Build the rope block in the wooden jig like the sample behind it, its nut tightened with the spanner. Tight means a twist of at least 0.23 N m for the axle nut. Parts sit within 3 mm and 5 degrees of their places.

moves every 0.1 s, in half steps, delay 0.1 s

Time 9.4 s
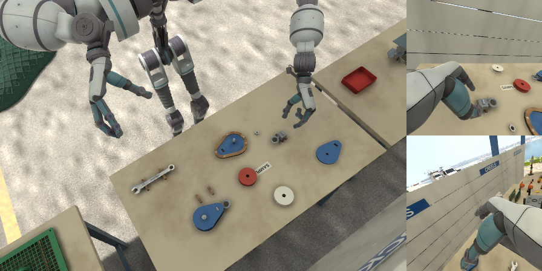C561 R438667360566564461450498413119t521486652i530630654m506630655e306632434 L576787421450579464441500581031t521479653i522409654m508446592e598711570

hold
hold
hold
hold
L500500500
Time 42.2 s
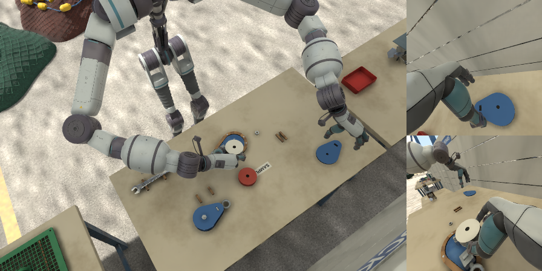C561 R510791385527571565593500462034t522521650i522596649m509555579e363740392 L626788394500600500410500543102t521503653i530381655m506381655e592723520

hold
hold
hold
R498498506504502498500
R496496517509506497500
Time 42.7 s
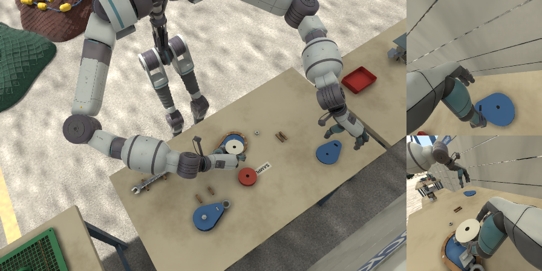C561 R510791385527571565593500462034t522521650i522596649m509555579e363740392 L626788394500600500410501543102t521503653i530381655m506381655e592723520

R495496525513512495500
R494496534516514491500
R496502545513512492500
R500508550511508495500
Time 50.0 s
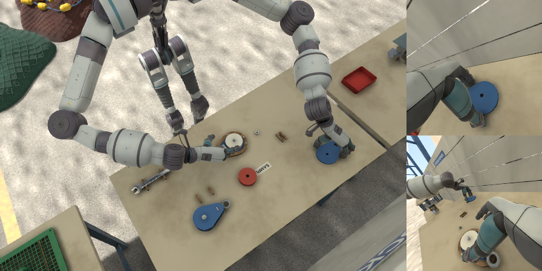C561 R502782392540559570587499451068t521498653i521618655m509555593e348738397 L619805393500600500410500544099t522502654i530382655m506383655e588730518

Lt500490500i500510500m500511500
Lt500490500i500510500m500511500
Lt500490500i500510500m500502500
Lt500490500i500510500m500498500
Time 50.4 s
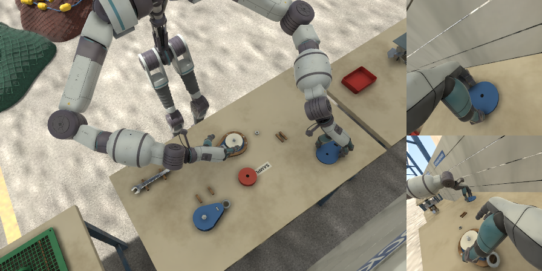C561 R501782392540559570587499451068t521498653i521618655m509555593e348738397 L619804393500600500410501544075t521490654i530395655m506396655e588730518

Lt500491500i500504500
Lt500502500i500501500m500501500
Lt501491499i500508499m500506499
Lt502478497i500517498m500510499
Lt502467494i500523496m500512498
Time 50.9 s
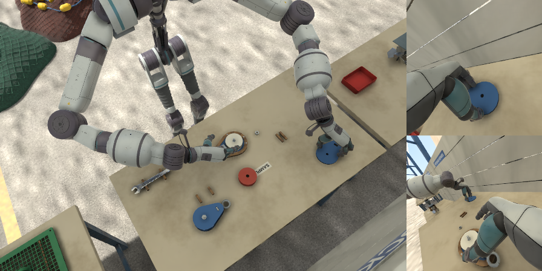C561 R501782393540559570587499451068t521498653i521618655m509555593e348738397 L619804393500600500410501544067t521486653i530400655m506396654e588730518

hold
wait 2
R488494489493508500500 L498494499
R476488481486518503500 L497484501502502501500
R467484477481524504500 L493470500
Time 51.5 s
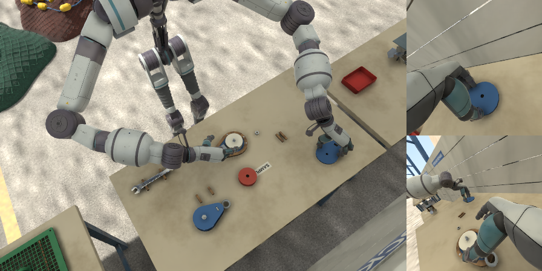C561 R500781391543562566585498447068t521498653i521618655m509555593e346737398 L619804393500600500410500544066t521485654i530401655m506397654e588730518

R464482478479524503500e451434498 L488462499500504500500
R462482477479524503500e454436500 L484462502
R465484476480524501500e456464511 L480464501500508500500
R469486479482524502500e458500527 L474464499500516500500
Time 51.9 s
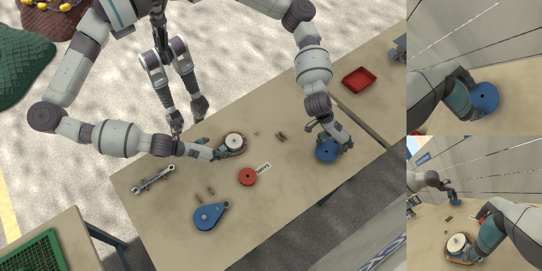C561 R493778385552571547574490434068t521498653i521618655m509555593e336724397 L616797392500600500412500547066t521485654i530401655m506397654e589728519

R469486479482524502500e462526535 L468466500500518500500
R468482476479524503500e465530537 L467460499500518500500
R465486474478528504500e467530538 L460474499500526500500
R459480467473532504500e466528540 L452482496500538500500
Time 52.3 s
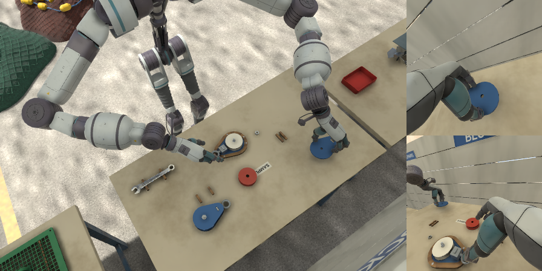C561 R486775379557578527561481423068t521498653i521618655m509555593e327727404 L609790392501600501419500559066t521485654i530401655m506397654e591725522

R454482464471536504500e469530539 L444496501502546501500
R449480461466542504500e473536540 L436502502502552501500
R447472454461546505500e481538538 L429496498499560502500
R447474457462546506500e493540532 L422496498499564502500
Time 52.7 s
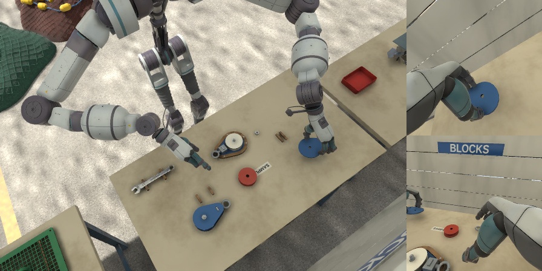C561 R476770369558581492539464415068t521498653i521618655m509555593e320733412 L596789392501600501446500584066t521485654i530401655m506397654e593723527

R452480460466540504500e503540524 L422498500499564502500
R465488469474530502500 L422498498501564503500
R477494480483522503500 L422498498501564503500e503488492
R488498489491512503500 L423494496499564502500e500486486
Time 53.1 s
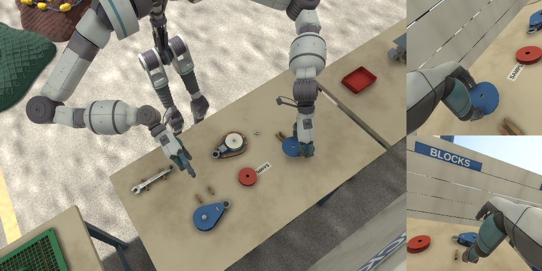C561 R466765360550577461518446418068t521498653i521618655m509555593e319740418 L579789392501600500491500600066t521485654i530401655m506397654e594722529

L422496498501564503500e496494478
L419498498501564503500e491504470
L422496498501564503500e490506464
L422496498502564501500e486510457
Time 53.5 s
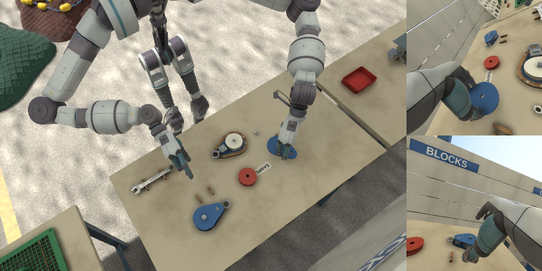C561 R465765359548576457516444419068t521498653i521618655m509555593e320741419 L562789391501600499538500593066t521485654i530401655m506397654e594720525

L422498498502564501500e482514452
L420494496501564503500e477512445
L420496496502564501500e473512440
L419496498502564501500e470510434
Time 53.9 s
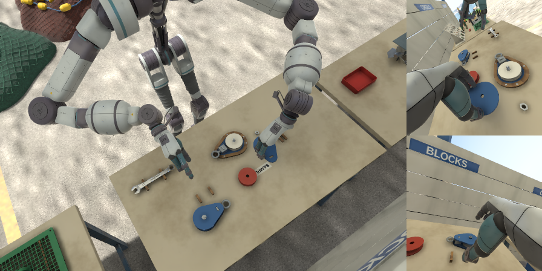C561 R465765359548576457516444419068t521498653i521618655m509555593e320742418 L546788391501600499576500565066t521485654i530401655m506397654e590723515

L421498499502564501500e467510431
L422496498502564501500e465506428
L420494496502564501500e458504423
L419498498503562499500e455502421
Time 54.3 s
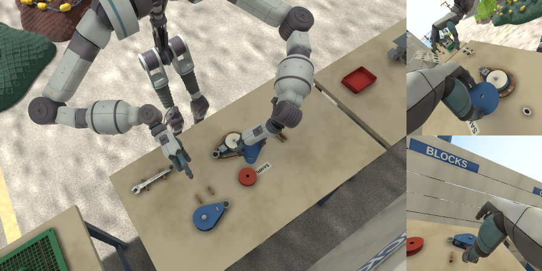C561 R465765359548577457516444419068t521498653i521618655m509555593e320742418 L529788390500600499598500522066t521485654i530401655m506397654e583725501

L419496498501562498500e450498420
L421498499501564498500e446496420
L422496498502564501500e440494421
L427494497503558499500e441492426
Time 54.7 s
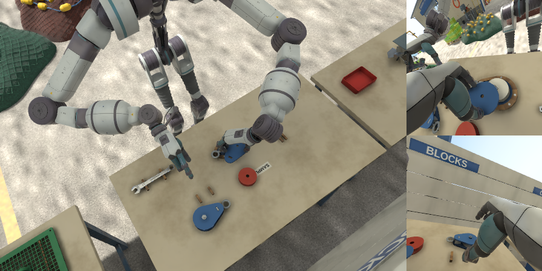C561 R465765359548577457516444419068t521498653i521618655m509555593e320742418 L512788390500600498597500475066t521485654i530401655m506397654e573725485

L435496499501550498500e446494437
R500500500 L451498501501538498500e459494453
L468496500500526500500e471494468
L486496500500512500500e485496483
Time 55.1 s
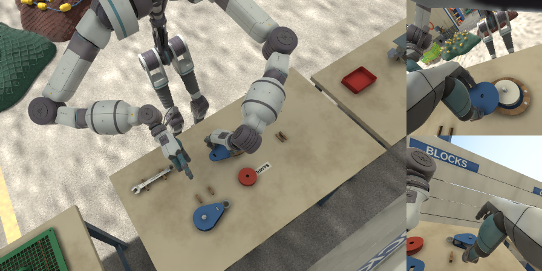C561 R465765359548577457516444419068t521498653i521618655m509555593e320742418 L500788390500600499583500444066t521485654i530401655m506397654e562724472

hold
L499498502503500499500
hold
L500496500500500500500
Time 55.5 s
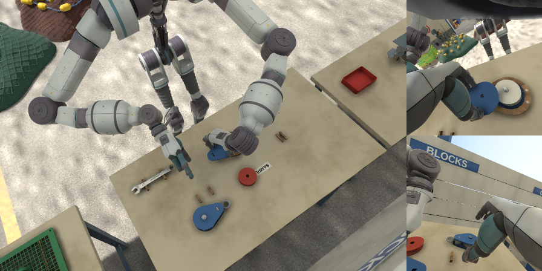C561 R465765359548577457516444419068t521498653i521618655m509555593e320742418 L499788390500600500581500441066t521485654i530401655m506397654e560723470

hold
hold
hold
L508500510
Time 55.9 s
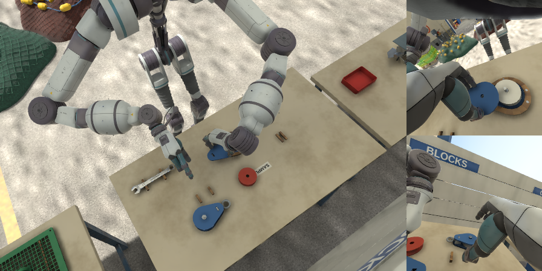C561 R465765359548577457516444419068t521498653i521618655m509555593e320741418 L499788390500600500581500441066t521485654i530401655m506397654e560723470

L518502524
L529504539500498500500
L536504546
L534506542e536502539
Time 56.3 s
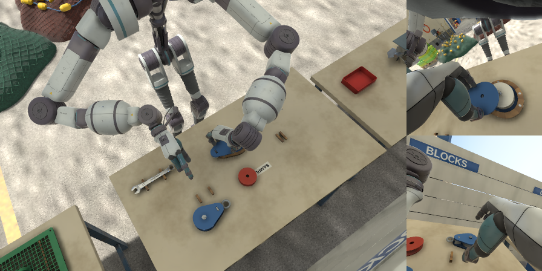C561 R465765359548577457516444419068t521498653i521618655m509555593e320741418 L503789396500600499581500442066t521485654i530401655m506397654e564724475

L527508535e527500531
L519510525e519502522
L513508516
L506506509
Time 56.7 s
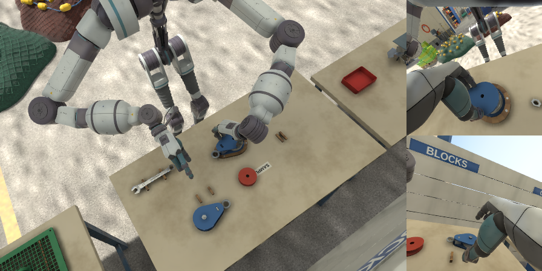C561 R465765359548577457516444419068t521498653i521618655m509555593e320741418 L509791403500600499581500442066t521485654i530401655m506397654e571725482

hold
L502496501501498498500
hold
hold
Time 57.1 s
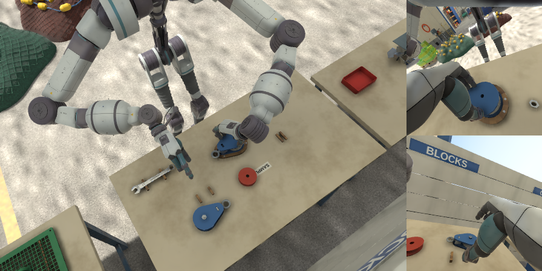C561 R465765359548577457516444419068t521498653i521618655m509555593e320742418 L509792403500600500582500442066t521485654i530401655m506397654e571726483

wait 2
L499498502500502500500
L499500502
L499500502
L501500503
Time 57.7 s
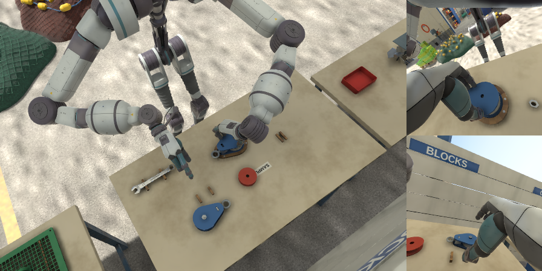C561 R465765359548577457516444419068t521498653i521618655m509555593e320742418 L509792404500600500581500442066t521485654i530401655m506397654e571726483

L501500503
L500502500
hold
L500500500
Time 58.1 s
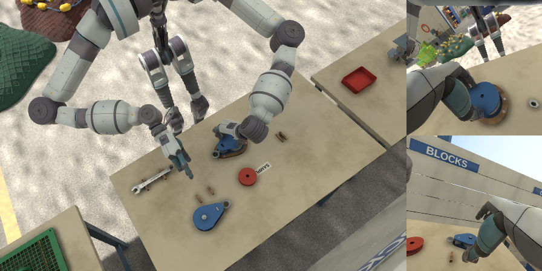C561 R465765359548577457516444419068t521498653i521618655m509555593e320742418 L509793404500600500581500442066t521485654i530401655m506397654e571726483

L500500500
L500502500
L500502500
L500504500
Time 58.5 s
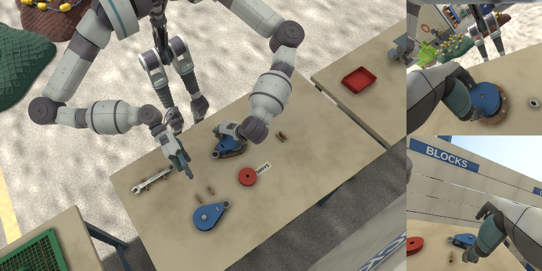C561 R465765359548577457516444419068t521498653i521618655m509555593e320742418 L509794404500600500581500442066t521485654i530401655m506397654e571727483

L499506502
L499508502
L500508500
L500506500
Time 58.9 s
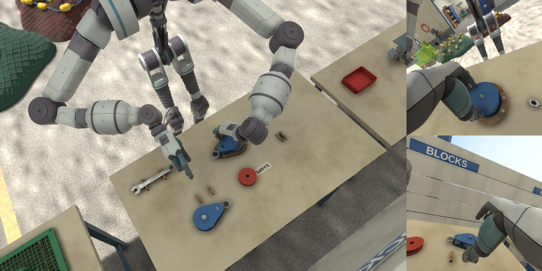C561 R465765359548577457516444419068t521498653i521618655m509555593e320742418 L509796404500600500581500442066t521485654i530401655m506397654e571728484

L499506502
L499508502
L500506500
L500496500
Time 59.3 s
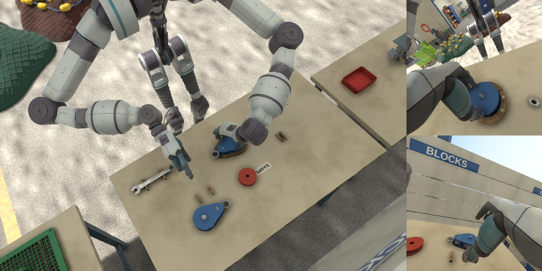C561 R465765359548576457516444419068t521498653i521618655m509555593e320742418 L509797404500600500581500442066t521485654i530401655m506397655e570728484

hold
hold
hold
hold
hold
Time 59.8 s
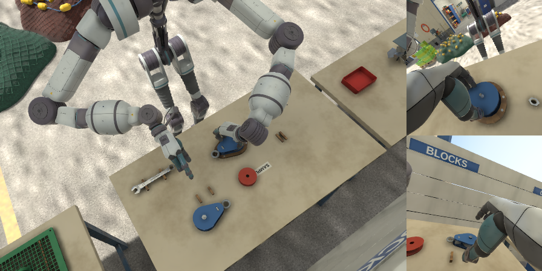C561 R465765359548577457516444419068t521498653i521618655m509555593e320742418 L509797404500600500581500442066t521486654i530401655m505397655e570728484

Rt500502500i500497500 L500500500t502470495i500520497m501510498
R500498500t500506500i500494500 L500498500t501483498i500509499m500504499
Rt500509500i500491500 Lt501500500i500496500m500497500
Rt500511500i500490500 Lt500508500i500490500m500494500
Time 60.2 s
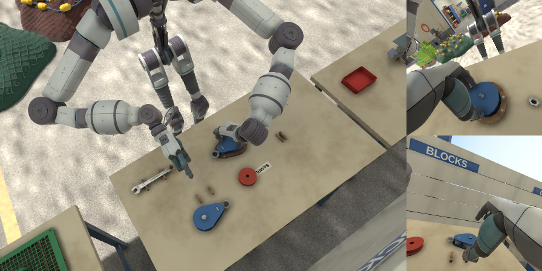C561 R465765359548577457516444419062t521502653i521613655m509555593e320742418 L509797404500600500581500442067t521485654i530401655m506397655e570728484

Rt500509498i500489495 Lt500509500i500489500m500494500
Rt501510492i501489490 L499496502i500493500
R500498500t502510486i502490485 L499480502m500499500
Rt502510482i503491485 L502460501t500501500
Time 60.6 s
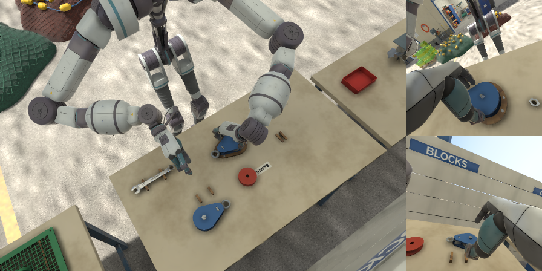C561 R465765359548577457516444419040t522516649i522598647m509555593e320741418 L509796404500600500581500442083t521493654i530390655m506391654e570728484

Rt501507487i502491490 L511446505500498500500
Rt501507493i502491496 L524442511499492502500t500499500
Rt500508498 L550442522497482501500e548470550
R503500502t500509499i501495500 L573448535494472501500e563470579
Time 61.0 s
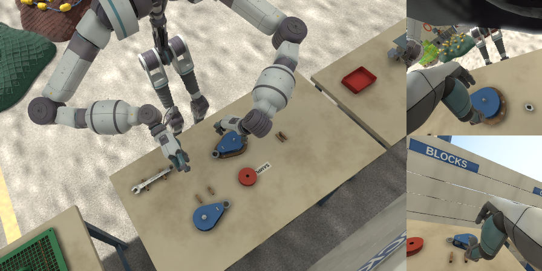C561 R465765359548576457516444419024t524526634i525586635m509555593e320741418 L513784405500600499584499445083t521494654i530390655m506391654e574724486

R517502511501496506500t500507500i500496500 L582458539491456503500e567482608
R534508525502490508500t500498500i500499500 L580472540486444507500e563494628
R553514539504482515500t501501499i501495498m500500498 L570484536484440509500e556502635
R569516547505476521500t500497500i500499500m500499500 L562492533484438509500e545504632
